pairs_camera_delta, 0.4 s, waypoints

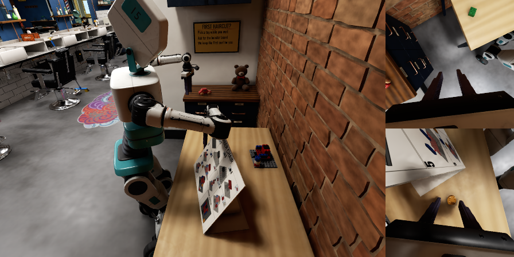R 105 131 1239, -1 89 45, -82 -27 51, 58. L -31 -284 1595, 4 85 53, -42 50 -76, 44. Base. Camera 819, -5 -85 -53

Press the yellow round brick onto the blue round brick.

R: position x=+0 y=+4 z=+2 rotation rx=+0.1 ry=-0.2 rz=-0.3 | L: position x=+0 y=+0 z=+0 | base forward=+0 left=+0 turn_left=+0.0
